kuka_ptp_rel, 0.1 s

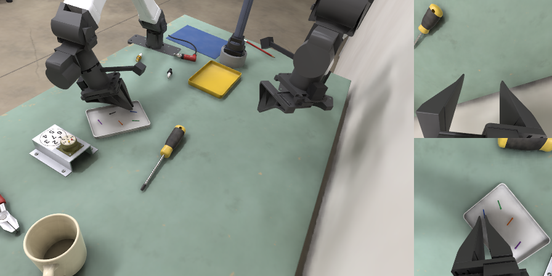R joints 1 39 81 67 68 72, 443 -190 26, -13 37 -92, 95 31 -1, 9. L joints 12 28 59 87 89 52, 428 182 166, 10 -4 -99, -64 76 -10, 75. Camera 974 135 555, -69 -12 -71, -32 94 15

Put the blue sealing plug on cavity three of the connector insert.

R: PTP_REL {A1 -0.52, A2 0.60, A3 0.01, A4 0.00, A5 -1.57, A6 -0.89}
